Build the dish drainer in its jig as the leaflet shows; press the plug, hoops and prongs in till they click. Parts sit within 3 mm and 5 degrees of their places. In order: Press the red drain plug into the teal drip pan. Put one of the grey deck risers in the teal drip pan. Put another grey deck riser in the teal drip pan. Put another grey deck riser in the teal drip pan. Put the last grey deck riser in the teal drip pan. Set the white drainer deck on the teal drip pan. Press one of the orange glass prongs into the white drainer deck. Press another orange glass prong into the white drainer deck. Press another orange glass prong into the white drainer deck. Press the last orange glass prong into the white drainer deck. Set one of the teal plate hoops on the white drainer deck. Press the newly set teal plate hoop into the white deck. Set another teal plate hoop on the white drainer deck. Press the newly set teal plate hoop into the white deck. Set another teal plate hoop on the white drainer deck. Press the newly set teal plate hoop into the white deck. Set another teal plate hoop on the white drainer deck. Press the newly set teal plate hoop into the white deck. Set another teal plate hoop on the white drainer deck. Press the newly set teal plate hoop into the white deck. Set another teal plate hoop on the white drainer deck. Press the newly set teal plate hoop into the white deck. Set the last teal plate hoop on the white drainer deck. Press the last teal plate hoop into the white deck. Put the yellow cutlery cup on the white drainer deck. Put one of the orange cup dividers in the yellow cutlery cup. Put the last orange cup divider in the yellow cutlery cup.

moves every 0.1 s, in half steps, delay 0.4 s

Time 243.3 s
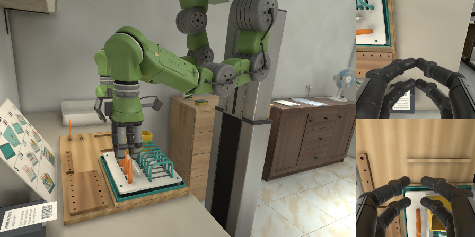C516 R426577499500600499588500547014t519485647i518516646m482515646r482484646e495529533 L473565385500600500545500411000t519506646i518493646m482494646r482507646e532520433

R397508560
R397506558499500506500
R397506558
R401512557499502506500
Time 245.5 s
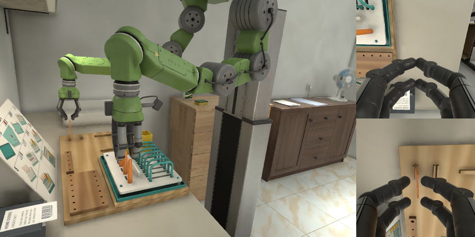C516 R372588528495600497589506546014t519485647i518516646m482515646r482484646e452517537 L473565386500600500545500411000t519506646i518493646m482494646r482507646e532520433

R500510500t500505500m500496500
R500502500t500504500i500496500m500496500r500505500
Rt500504500i500496500m500496500r500505500
Rt500505500i500496500m500496500r500505500
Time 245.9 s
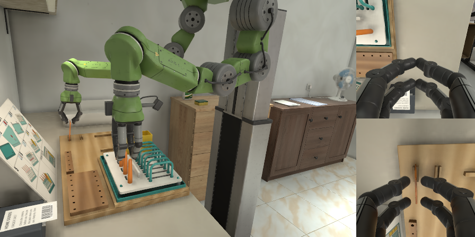C516 R372594528492600496589509546011t519487647i518515646m482514646r482485646e454520538 L473564386500600500545500411000t519506646i518493646m482494646r482507646e532520433

Ri500496500m500495500r500505500
Rt500501500i500499500m500499500r500501500
R502494500t500505498i500493497m500493497r500506497
R502470500t500509495i500487493m500487493r500512493
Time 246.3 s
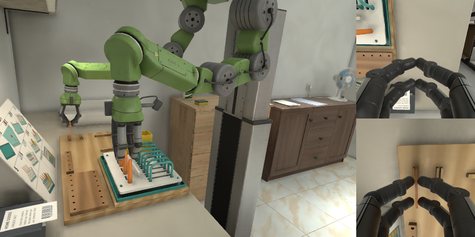C516 R372595528492600496589509546001t519493646i518510646m482510647r482491647e454520538 L473565386500600500545500411000t519506646i518493646m482494646r482507646e532520433

R504442499t500512494i500484492m500483492r500516492
R508412499m500484492
R517400495
R543408482
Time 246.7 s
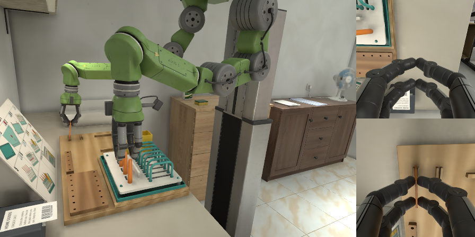C516 R372595528492600496589509546000t519493647i518509647m482509647r482493647e454520538 L473565386500600500545500411000t519506646i518493646m482494646r482507646e532520433

R571432467501500496500
R594458456
R601472453501500496500
R605480452501500494500
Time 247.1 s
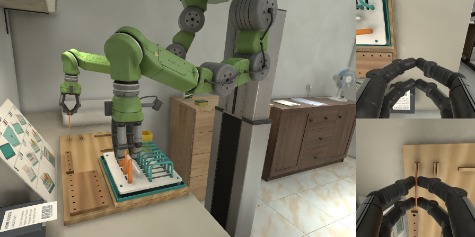C516 R374577527490599495588511545000t519495646i518508646m482508646r482494646e459518537 L473565386500600500545500411000t519506646i518493646m482494646r482507646e532520433

R605480452
R605482452503500493500
R604482455 Lt500498499
R603482453501500494500
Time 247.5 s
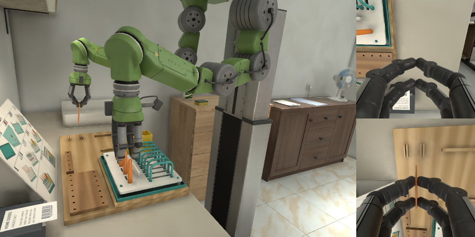C516 R393568518491600496589509545000t519495646i518508646m482508646r482494646e475522535 L473565386500600500545500411000t519506646i518493646m482494646r482507646e532520433

R605482452501500494500
R605482452
R605482454501498494500
R604482455503498493500
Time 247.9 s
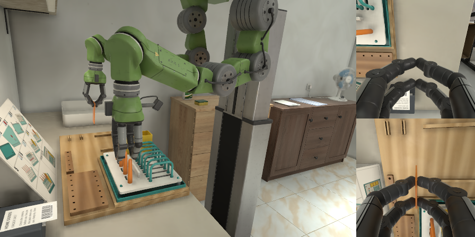C516 R414564509493600498589507545000t519495646i518508646m482508646r482494646e490523534 L473565386500600500545500411000t519507646i518494646m482494646r482507646e532520433

R604482455
R605482452501500496500
R605484454501500494500
R600490455
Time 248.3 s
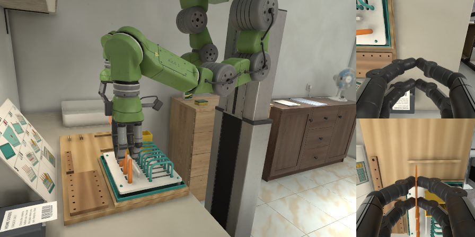C516 R433561500495600498589505546000t519495646i518508646m482508646r482494646e500523536 L473565385500600500545500411000t519507646i518494646m482494646r482507646e531520433

R590500461501500494500
R560520475501500496500
R528536489 Lt500497499
R508528499
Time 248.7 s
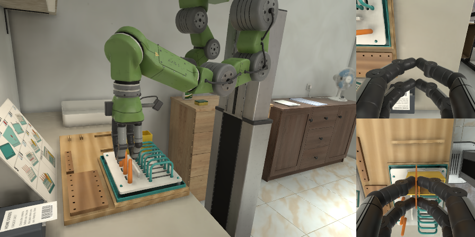C516 R457556489498600500589502546000t519495646i518508646m482508646r482494646e511520540 L473565385500600500545500411000t519507646i518494646m482494646r482507646e531520433

R502510502
hold
hold
hold
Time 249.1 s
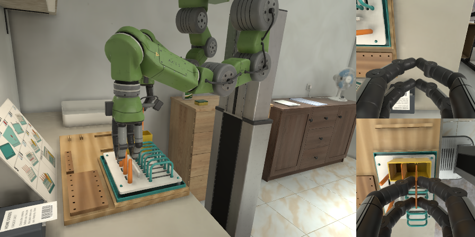C516 R467560485499600500589501546000t519495646i518508646m482508646r482494646e512523541 L473565385500600500545500411000t519507646i518494646m482494646r482507646e531520433

R502500502
R500508502 Lr500496499
R501520504500498500500t500511494m500485493r500514493e505506505
R501526506498496502500e508506509
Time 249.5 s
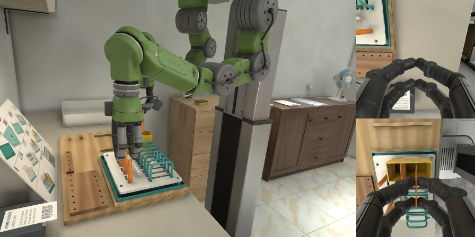C516 R467561484500600500589500546000t519495646i518508646m482508646r482494646e512524541 L473565385500600500545500411000t519506646i518493646m482494646r482507646e531520433

R501526504 Lr500496498
R501518504
R500508502
hold
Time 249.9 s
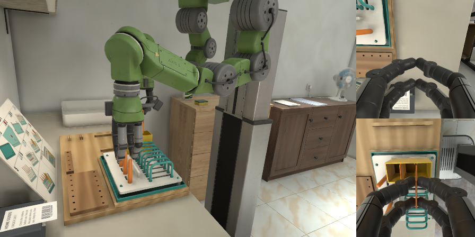C516 R467563485500600500589500546000t519495646i518508646m482508646r482494646e512525542 L473565385500600500545500411000t519506646i518493646m482494646r482507646e531520433

hold
hold
Lt500498499
hold
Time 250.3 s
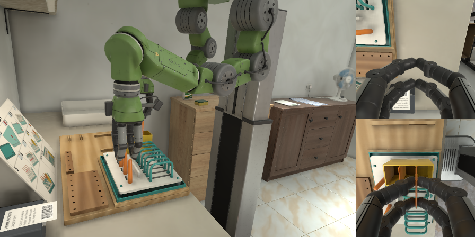C516 R467567485499600500588501547000t519495646i518508646m482508646r482494646e513527543 L473565386500600500545500411000t519506646i518493646m482494646r482506646e531520433

R503500506
hold
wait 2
R500520502
R500544502 Lr500497498
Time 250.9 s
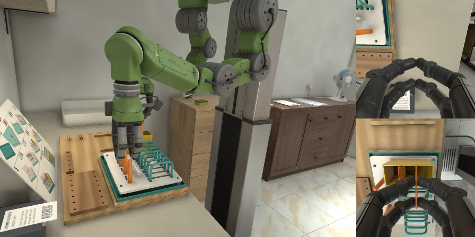C516 R467568485499600500588501547000t519495646i518508646m482508646r482494646e514527543 L473565385500600500545500411000t519507646i518493646m482494646r482506646e531520433

R502560502
R502562502 Lr500497499
R502556502
R500544502
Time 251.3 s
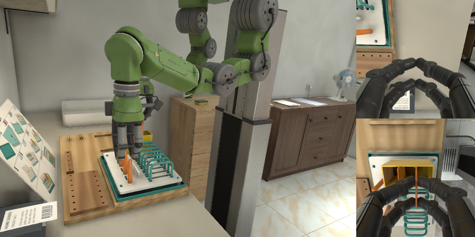C516 R467572485499600500588501548000t519495646i518508646m482508646r482494646e514529544 L473565385500600500545500411000t519507646i518493646m482494646r482506646e531520433

R502524502
R502508502500500500500
hold
hold
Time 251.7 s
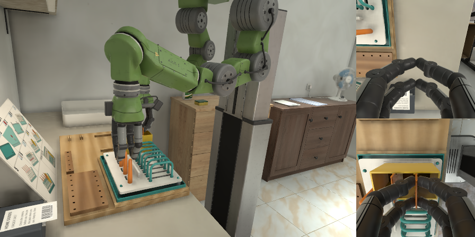C516 R467583485499600500588501547000t519495646i518508646m482508646r482494646e515534544 L473565385500600500545500411000t519507646i518493646m482494646r482507646e531520433

Rt500508496i500488495m500489495r500510496
R501498504t500503499i500496499m500496499r500504499
Rt500499500i500501500m500501500r500499500
R502498502t500499500i500501500m500501500
Rt500498499i500502499m500502499r500498499
Rt500498499i500502499m500502499r500498499
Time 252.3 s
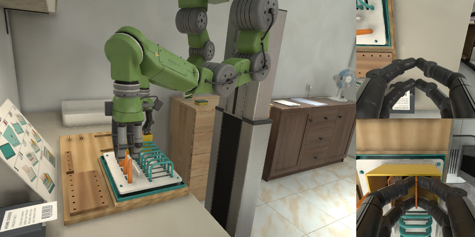C516 R467585485499600500588501548000t519494646i518508646m482508646r482494646e515535545 L473565385500600500545500411000t519507646i518493646m482494646r482507646e531520433

R500498502t500494500i500506500m500506500r500494500 Lt500497499
R500494502t500493501i500505501m500505501r500494501
R500476502i500503501
R500452502
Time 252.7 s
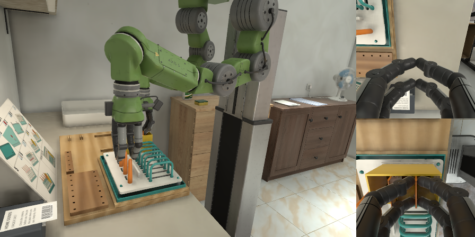C516 R467585485499600500588501547002t519492646i518510646m482510646r482491646e515535545 L473565385500600500545500411000t519507646i518493646m482494646r482507646e531520433

R493426507m500501500
R483416519t500498500i500502500m500503500r500497500
R460430538t500492500i500508500m500508500r500492500
R441454556
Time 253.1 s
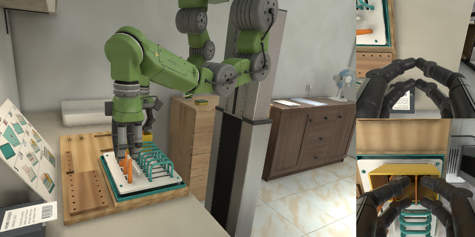C516 R467581485499600500588501548014t519485647i518515647m482515647r482486647e515535545 L473565385500600500545500411000t519506646i518493646m482494646r482507646e531520433

R430476564
R434486561
R446492549502500500500
R464494535
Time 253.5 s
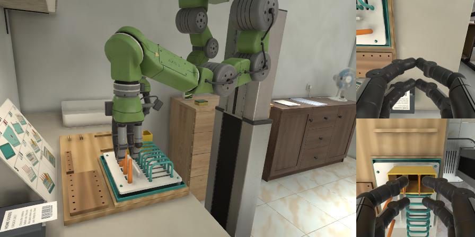C516 R461567491499600499588501547023t519480647i518519647m482519647r482481647e514527543 L473565385500600500545500411000t519506646i518493646m482494646r482507646e531520433

R481496520
hold
hold
hold
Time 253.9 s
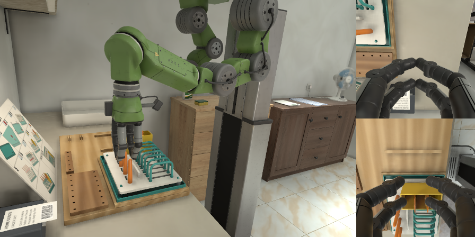C516 R447564502500600500588500547030t519477647i518523647m482523647r482477647e511523541 L473565385500600500545500411000t519506646i518493646m482494646r482507646e531520433

hold
hold
R500500500
hold
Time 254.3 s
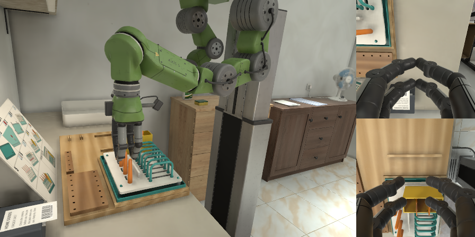C516 R447564503500600500588500547030t519477647i518523647m482523647r482477647e510523541 L473565385500600500545500411000t519506646i518493646m482494646r482507646e531520433

Lr500496498
hold
hold
Lt500498499r500496499
hold
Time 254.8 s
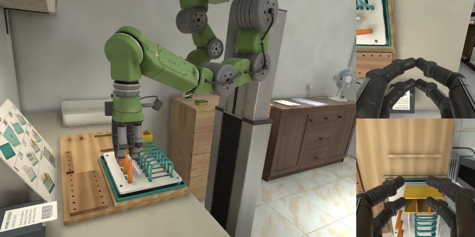C516 R446564503500600500588500547030t519477647i518523647m482523647r482477647e510523541 L473565385500600500545500411000t519506646i518493646m482494646r482507646e531520433

hold
hold
hold
hold
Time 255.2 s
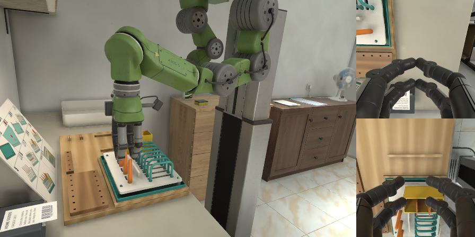C516 R446564503500600500588500547030t519477647i518523647m482523647r482477647e510523541 L473565385500600500545500411000t519506646i518493646m482494646r482507646e531520433

hold
hold
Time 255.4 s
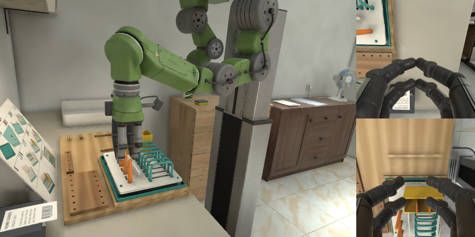C516 R446564503500600500588500547030t519477647i518523647m482523647r482477647e510523541 L473565385500600500545500411000t519506646i518493646m482494646r482507646e531520433

hold
hold
hold
hold
Lr500497498
done
